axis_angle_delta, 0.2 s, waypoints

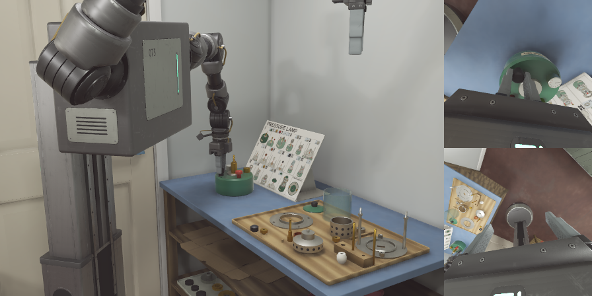R 555 -102 608, 0 0 -100, 0 -100 0, 110. L 28 779 97, 0 0 -100, 18 98 0, 23. Base. Camera 580 -1041 639, -28 93 -23, 96 28 -2

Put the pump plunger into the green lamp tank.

right position: 0.0 0.0 0.0
left position: 0.0 0.0 0.1; gripper: 3.4
base: 0.0 0.0 0.0
